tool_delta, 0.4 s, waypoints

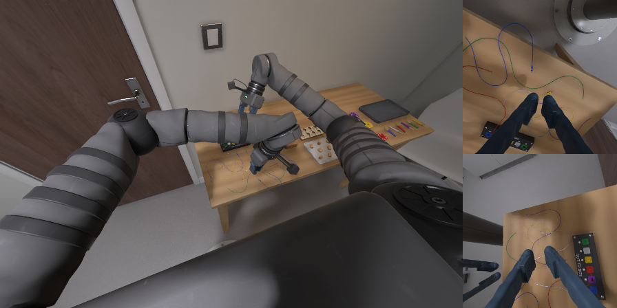R 25 457 449, -36 82 -44, -39 30 87, 16. L 95 519 313, -12 98 14, -80 -1 -60, 7. Camera 618, 0 80 59, 100 0 0

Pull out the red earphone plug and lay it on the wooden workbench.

R446585531465484493500 L517479548500510489502
